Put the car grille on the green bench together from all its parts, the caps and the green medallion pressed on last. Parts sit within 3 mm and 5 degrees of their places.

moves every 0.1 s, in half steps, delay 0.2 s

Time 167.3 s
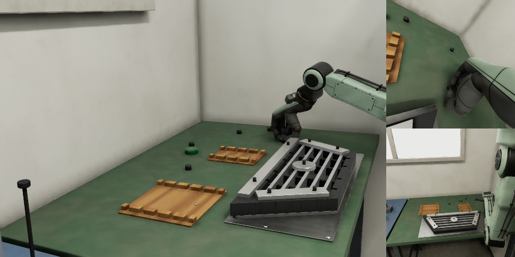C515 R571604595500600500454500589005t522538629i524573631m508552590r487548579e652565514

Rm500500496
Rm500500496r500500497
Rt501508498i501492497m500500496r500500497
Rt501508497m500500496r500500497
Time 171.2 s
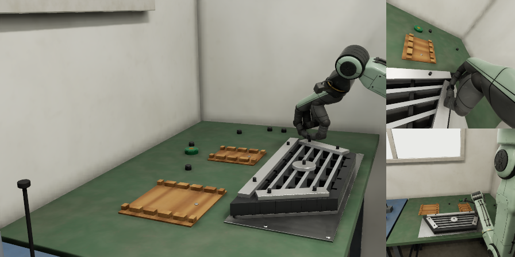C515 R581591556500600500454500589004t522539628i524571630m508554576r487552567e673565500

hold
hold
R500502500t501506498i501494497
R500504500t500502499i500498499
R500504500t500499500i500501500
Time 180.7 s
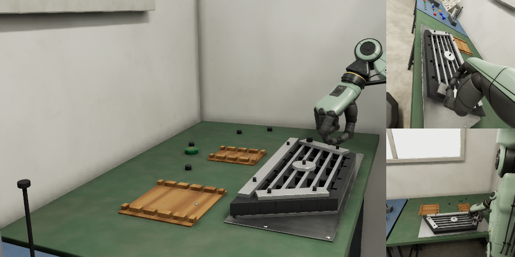C515 R594589536500600500411500455004t523539628i524570631m508554576r487552568e671565496

R500506500
R500506500
R500506500
hold
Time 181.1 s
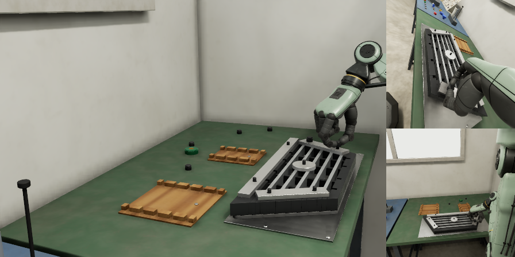C515 R594591536500600500411500455004t523539628i524570631m508554576r487552568e672565496

hold
hold
R500502500t500504499i501496498
R500504500t500500501i500499500
Rt500499500i500501500
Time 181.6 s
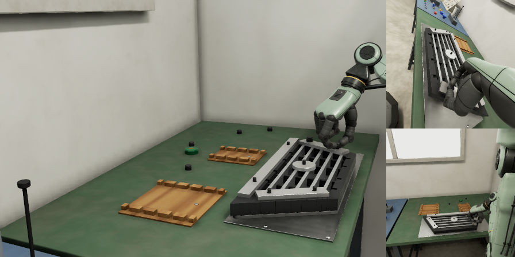C515 R594591536500600500411500455004t523539628i524570631m508554576r487552568e672565495

hold
Rt500499499i500501499
R500500500i500501500
R500490500t500494501i499505500m500500501r500500501
R498478498t500494501i499508500m500499506r500498505
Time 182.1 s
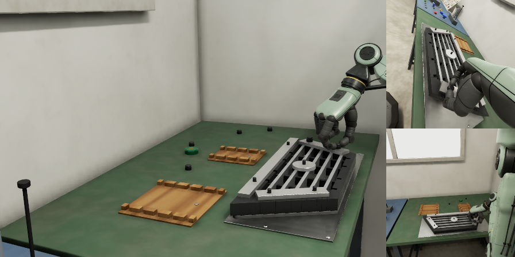C515 R594592536500600500411500455007t523537628i524572631m508554576r487552568e672565495

R488478492t500496501i499506500m500499507r500497508
R480486488t500501500m500500507r500497508
R482500490m500500507r500499506
R488514492i500499500m500500506r500500504
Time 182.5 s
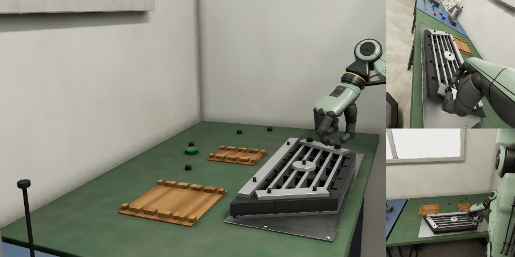C515 R593588536500600500411500455015t523531629i523579631m508553580r487550572e671565497

R494520496t500501500m500499505r500500503
R500524498
R500528500
R498530500
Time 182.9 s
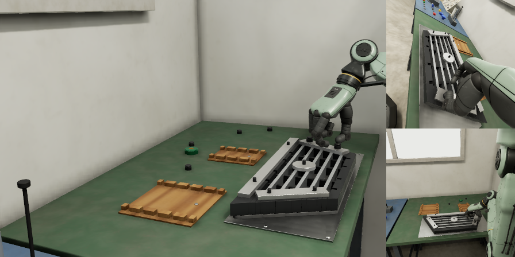C515 R590589534500600500411500455012t522534627i523579631m508553588r487549579e671565497

hold
R496526498
Rt500498506m500500501
Rt500497506
Rt500497507
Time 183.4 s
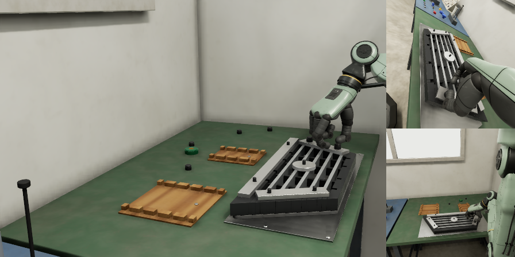C515 R590590534501600501411501455010t522536624i523578631m508552589r487548580e671565497

R496520498t500496507
R494512498t500496508
R492500506t500495508
R490492518498502502500t499495507i500501500
R480490544498508502500t498495505
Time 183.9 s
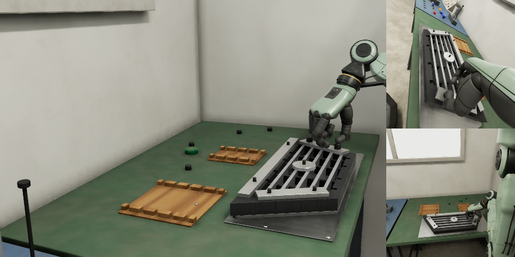C515 R590589534501600501411501455011t523535628i523578631m508552590r487548580e671565498

R472490568498514500500t498496503
R464498590500520500500t499500499
R457506606500524500500t500502496
R457510612500524500500t501503495
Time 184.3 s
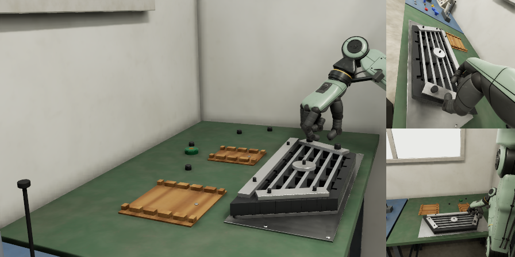C515 R585587545501600500408501462016t522530634i523579631m508552590r487548580e665566503

R457510614502526502500
R459510616502528502500
R463512616502528500500
R465512616504528500500
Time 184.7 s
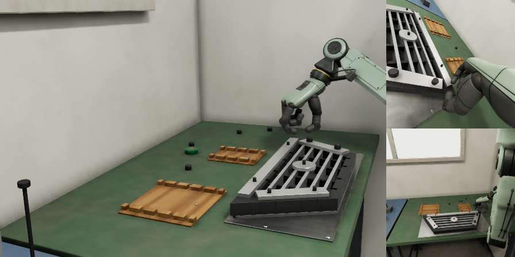C515 R575589570500600499402500480013t522533629i523579631m508552590r487548580e654564517

R467512616504530502500
R473514618504534502500
R479516620502536500500
R483514618502536500500
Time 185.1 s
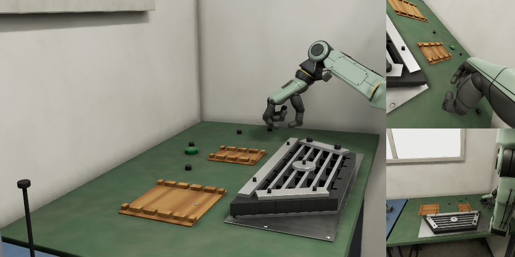C515 R568592596500600499400500502013t523533629i523579631m508552590r487548580e645560531

R487514616504536500500
R491514604504534502500
R496512590504530502500
R500510564504522500500
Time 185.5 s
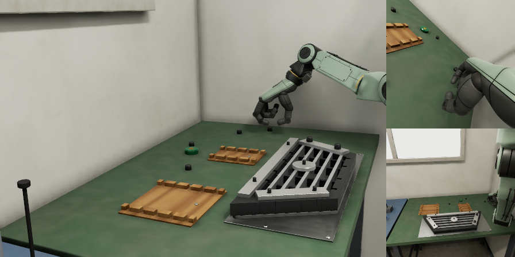C515 R565596622501600498404501529013t523533629i523579631m508552590r487548580e639554545

R500506538504514500500
R500502518
R500500504502502500500
hold
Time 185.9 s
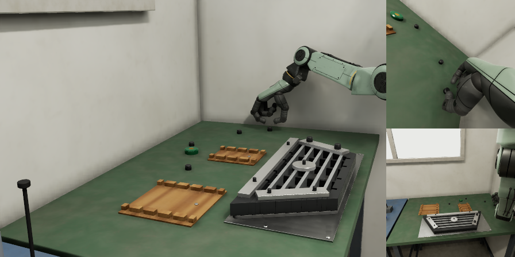C515 R565598634500600499409501542013t523533629i523579631m508552590r487548580e636549552

hold
hold
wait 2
R500510500
R500520500500502502500
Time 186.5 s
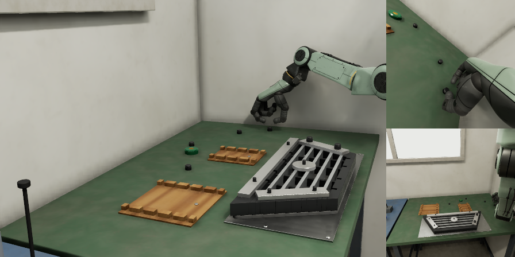C515 R565598634500600500409501542013t523533629i523579631m508552590r487548580e636549552

R500526500
R502524500500500500500
R500518500
R500512498i500498500
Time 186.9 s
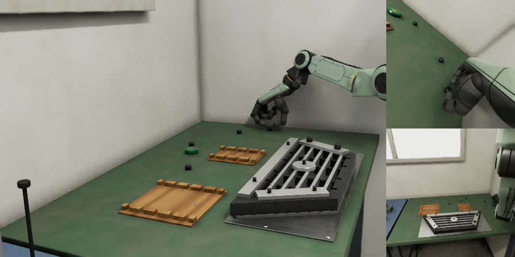C515 R565601634500600500410500543013t523533629i523579631m508552590r487548580e637550551

R500508500t500504500i501495500
hold
Rt500504500i501495500
Ri500495500
